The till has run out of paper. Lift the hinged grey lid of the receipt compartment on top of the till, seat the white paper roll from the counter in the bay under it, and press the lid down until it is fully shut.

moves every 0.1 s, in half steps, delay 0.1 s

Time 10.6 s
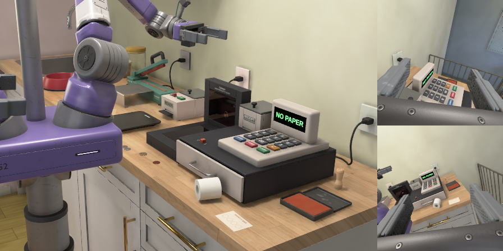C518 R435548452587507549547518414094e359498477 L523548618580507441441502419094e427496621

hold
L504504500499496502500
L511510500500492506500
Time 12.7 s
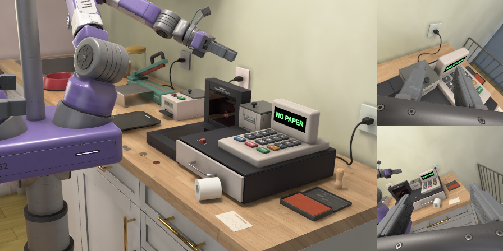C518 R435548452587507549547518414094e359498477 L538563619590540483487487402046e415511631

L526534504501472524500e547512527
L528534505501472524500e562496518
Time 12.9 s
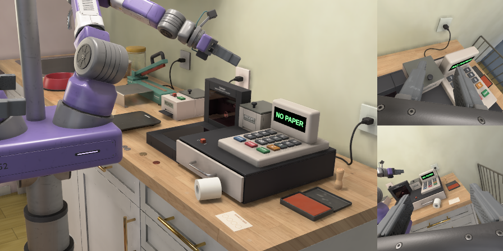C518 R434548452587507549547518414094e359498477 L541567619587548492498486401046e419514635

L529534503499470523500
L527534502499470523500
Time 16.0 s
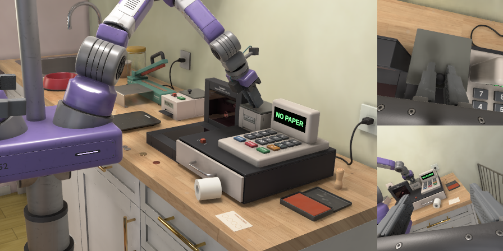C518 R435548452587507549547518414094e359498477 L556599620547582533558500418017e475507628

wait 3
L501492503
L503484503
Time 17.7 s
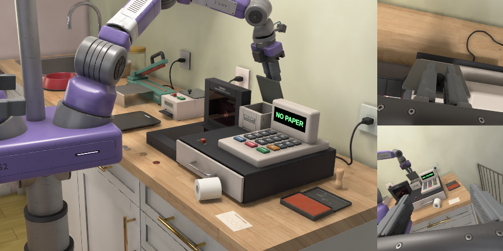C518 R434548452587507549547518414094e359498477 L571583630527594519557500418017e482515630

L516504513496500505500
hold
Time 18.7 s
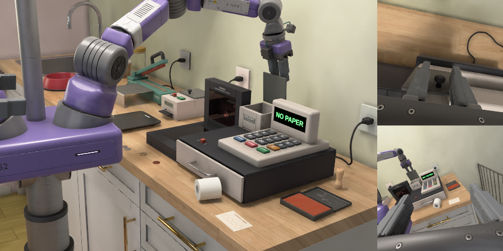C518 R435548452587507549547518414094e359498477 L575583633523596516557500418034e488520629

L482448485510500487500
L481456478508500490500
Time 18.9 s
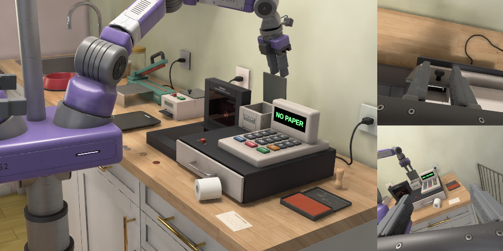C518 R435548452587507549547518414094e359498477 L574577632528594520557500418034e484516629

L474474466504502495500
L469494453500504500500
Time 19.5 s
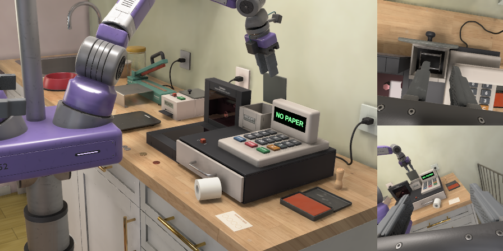C518 R434548452587507549547518414094e359498477 L563575615531593520553501415034e475505625

L448544418497508503500
L450546420499508504500
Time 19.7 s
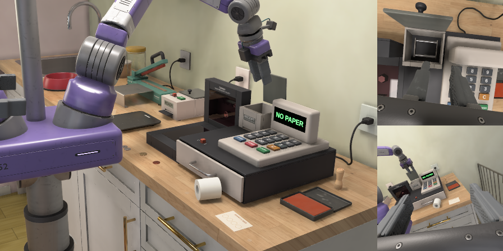C518 R435548452587507549547518414094e359498477 L557580607531593519551500414039e473503623

L449546422499508504500
L450546420498508506500e514490482
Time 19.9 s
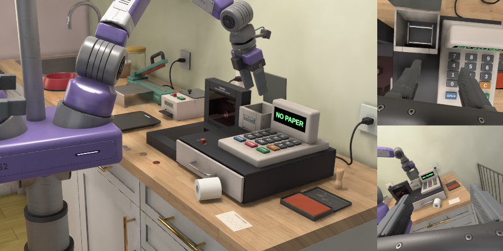C518 R434548452587507549547518414094e359498477 L552585598530594518548501412068e473501621

L450548420496508505500
L450548420497508503500
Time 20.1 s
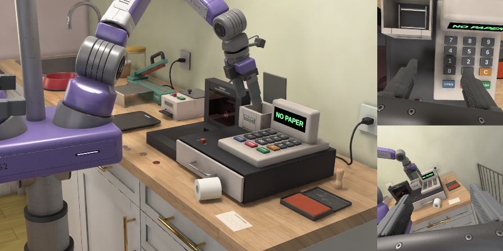C518 R434548452587507549547518414094e359498477 L546590589529594516545501411072e475499619

L450548420499508504500
L450548420499508504500e536488452
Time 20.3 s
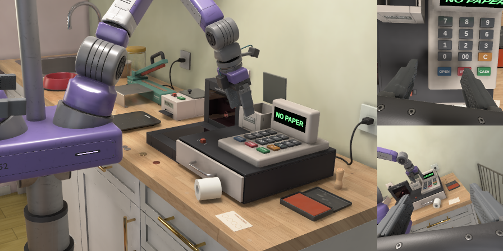C518 R435548452587507549547518414094e359498477 L541595581529595514543501410072e477498615

L450548420499508504500e542496454
L450548420497506503500e548508459
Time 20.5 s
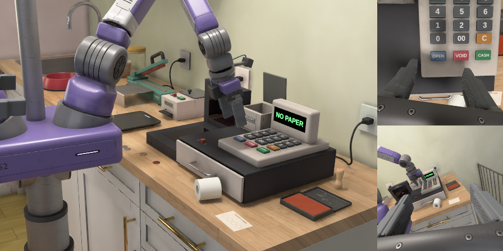C518 R434548452587507549547518414094e359498477 L535600572528595513540501408072e481496610

L449548422497506503500e558526471
L450548420499508504500
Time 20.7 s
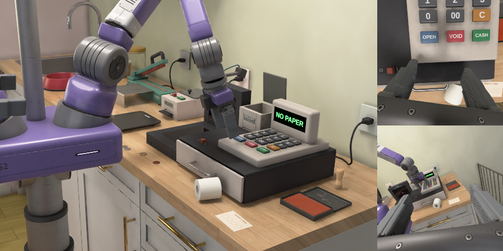C518 R434548452587507549547518414094e359498477 L530606564527596512538501408072e486497605

L450546420499508504500
L453544424497508503500
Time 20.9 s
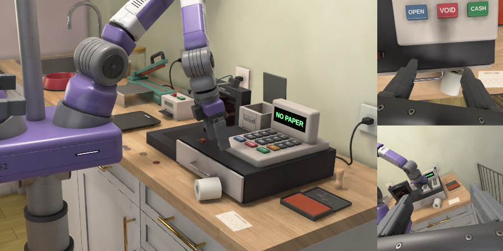C518 R434548452587507549547518414094e359498477 L524611555526596511535501406072e494501603

L462536438497506503500
L472526457499504504500
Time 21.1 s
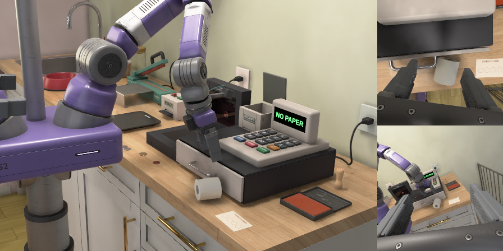C518 R435548452587507549547518414094e359498477 L519615547526596509533500405072e503508600

L482516474
L491508486500502500500
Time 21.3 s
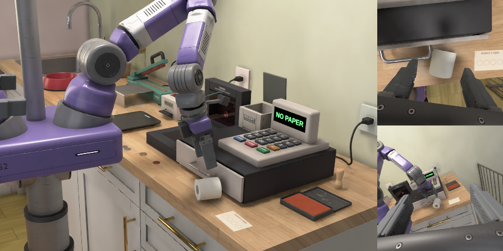C518 R435548452587507549547518414094e359498477 L517618543524597509532501405072e508513597

L497502492
hold
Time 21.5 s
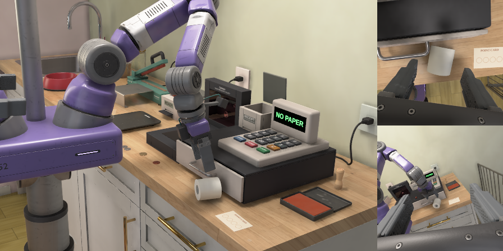C518 R435548452587507549547518414094e359498477 L516619542525597509531500405072e509515596

hold
L493520497501500498500
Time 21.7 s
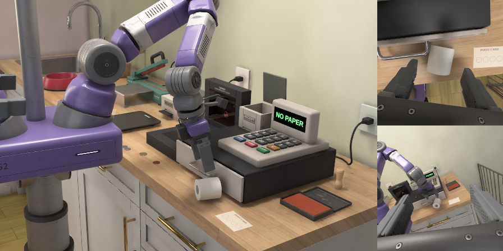C518 R434548452587507549547518414094e359498477 L516618542525597509531500405072e510515595

L485542494501500496500
L486556492500502494500
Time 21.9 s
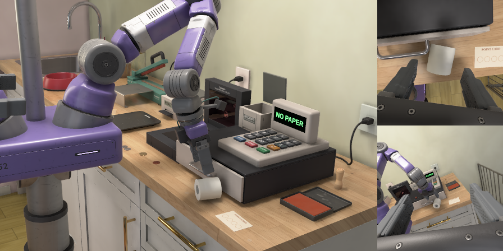C518 R434548452587507549547518414094e359498477 L515621542526596509531501405072e511517595

L491560495501502492500
L496558499503500493500e536580486
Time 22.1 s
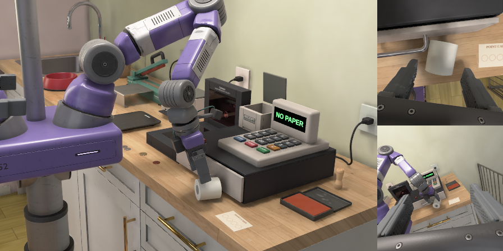C518 R435548452587507549547518414094e359498477 L514628541528596509530500405072e515524593

L502552501503500493500e529584498
L507540503502500494500e517568507
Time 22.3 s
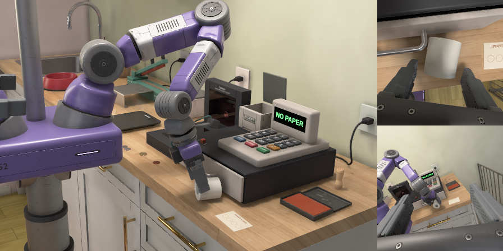C518 R434548452587507549547518414094e359498477 L513634541531595510530500405072e519533591

L507528503e508546512
L504514501
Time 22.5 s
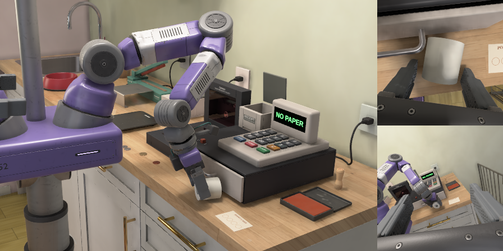C518 R435549452587507549547518414094e359498477 L514638541532594511530500405072e521541591

L502504501
hold
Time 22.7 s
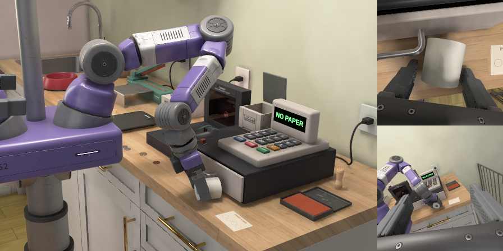C518 R434548452587507549547518414094e359498477 L515639541532594511530500405072e522543592

L500500500500500500480
hold
hold
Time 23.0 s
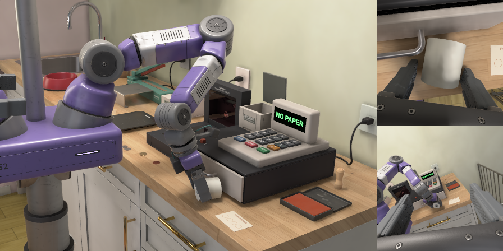C518 R435548452587507549547518414094e359498477 L515639541532594511530500405072e522543592

hold
hold
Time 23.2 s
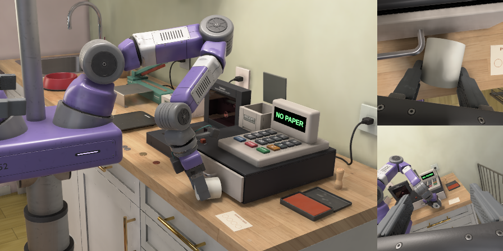C518 R435548452587507549547518414094e359498477 L515639541532594511530500405056e522543592

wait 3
L499498491500508500500
L499494480500520500500
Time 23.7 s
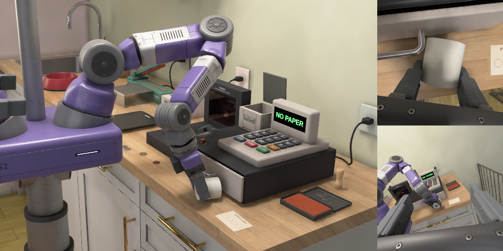C518 R435548452587507549547518414094e359498477 L515639541532594511530500405056e522543592

L502494477500530500500
L505494481500534500500
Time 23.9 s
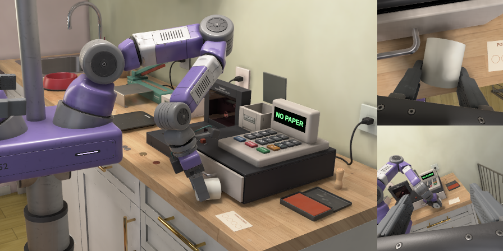C518 R435548452587507549547518414094e359498477 L515639539533594509524500403056e522543591

L508496486500536500500
L509498488498538499500
